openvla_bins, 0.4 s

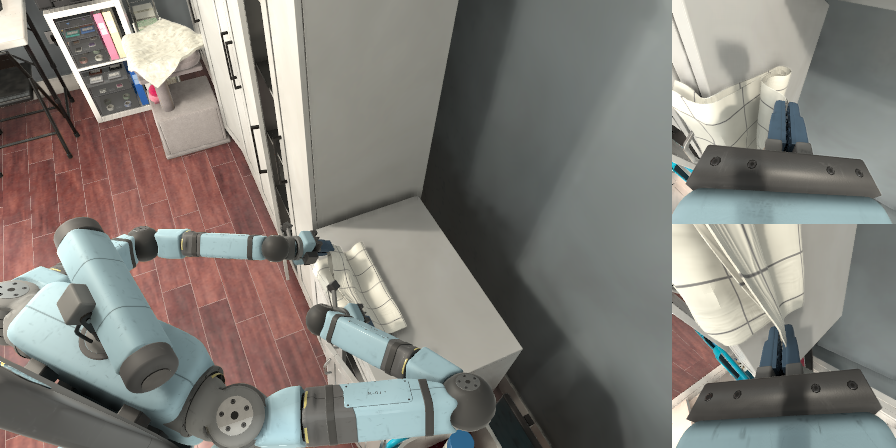R 81 265 1317, 67 20 71, 64 -65 -41, 3. L -25 70 1471, 82 1 57, 42 -68 -60, 3. Camera 2162, -1 -61 -79

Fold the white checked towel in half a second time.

132 123 124 128 128 128 0 133 123 125 127 127 129 1
